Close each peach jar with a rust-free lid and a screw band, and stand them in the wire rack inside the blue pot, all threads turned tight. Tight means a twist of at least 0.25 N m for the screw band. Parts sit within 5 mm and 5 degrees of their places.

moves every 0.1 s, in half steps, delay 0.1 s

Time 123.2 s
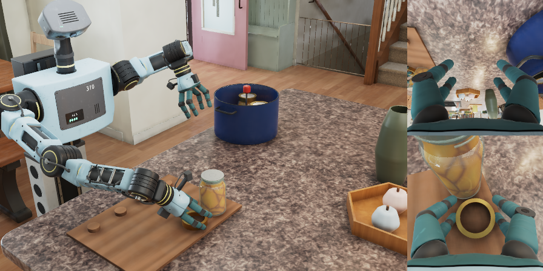C525 R496693526560570539555500416042t518469630i519527630m481542631r481459631e398658545 L496656637537591479553499585073t519545631i519455631m481455631r481544631e475628723

Rt500487501
hold
Rm500496500
hold
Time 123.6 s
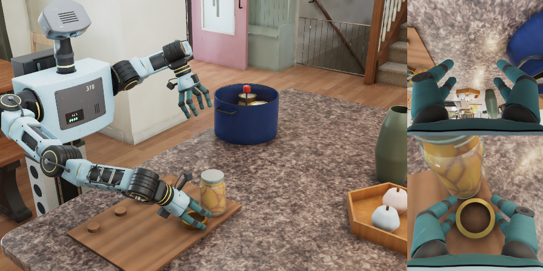C525 R496693526560570539555500416062t518460631i519539631m481543631r481457631e398658545 L496656637537591479553499585073t519545631i519455631m481455631r481544631e475628723

R493490498m500495500
R490476495r500503500
R488464492r500504499
R487456490m500494499
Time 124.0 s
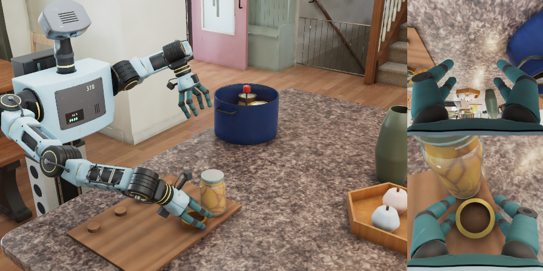C525 R496691526560570539555500416065t518459631i519541631m481543631r481457631e397658544 L496656637537591479553499585073t519545631i519455631m481455631r481544631e475628723

R487462490r500505499
Rr500505500
R493488498m500494500r500506501
Rr500507501
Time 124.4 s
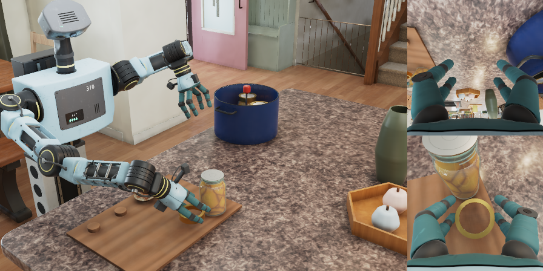C525 R494686524560570539555500416065t518459631i519541631m481542630r481456630e397656543 L496656637537591479553499585073t519545631i519455631m481455631r481544631e475628723

hold
Rm500493500r500508500
L498496501
R496490501r500508500e500488500 L498490501e501490497
R496476501e500474500 L498476501e501474497
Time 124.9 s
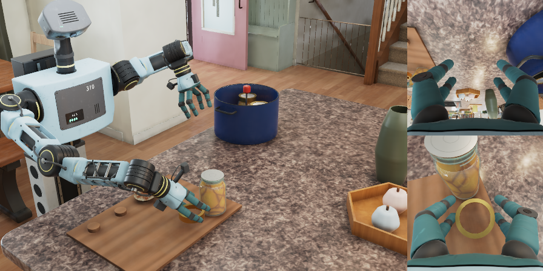C525 R494685524560570539555500416065t518459631i519541631m481543631r481457631e396656543 L496656637537591479553499585073t519545631i519455631m481455631r481544631e475627723

R496456501m500492501r500509500e502458499 L496458500e501458497
R496440500e503448501 L496442500e502448495
R496442500m500491501e503448501 L496442500e502448495
R496452500r500509500e503452501 L498450501e503454497
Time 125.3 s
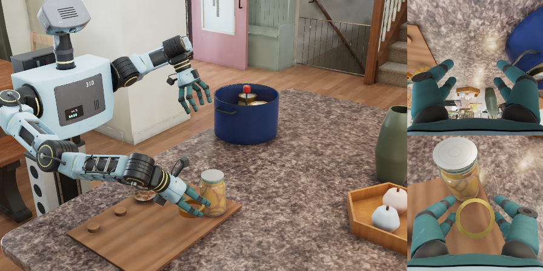C525 R494678524560570539555500416065t518459631i519541631m481543631r481458631e396649543 L496649637537591479553499585073t519545631i519455631m481455631r481544631e476620722

R496458501e501454502 L498458501e501458497
R496456501m500490500r500510500e501454502 L498456501e501456497
R496454501e501454502 L496456500e501454497
R496456501m500490499e501454502 L496456500e501456497
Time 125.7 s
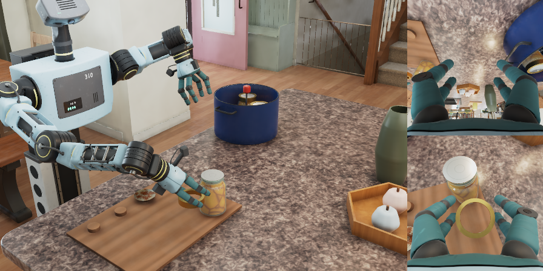C525 R494671524560570539555500416065t518459631i519541631m481543632r481458631e396642543 L496642637537591479553499585073t519545631i519455631m481455631r481544631e476613722

R496458501m500489499e501456502 L496458500e504456499
R496460500r500511500e501454502 L496458501e502458499
R496456500e501454502 L498456501e502456499
R496458500m500489499e501454502 L498458501e502456499
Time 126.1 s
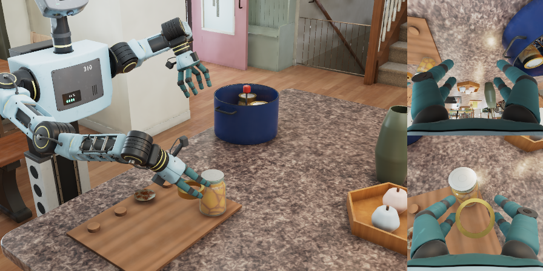C525 R494664524560570539555500416065t518459631i519541631m481542631r481457631e396635542 L496635637537591479553499585073t519545631i519455631m481455631r481544631e476607722

R496466501e501458502 L497466499e502458499
R496480501r500512499e501468504 L496480500e502470499
Rm500488499e502480506 L496490500
hold
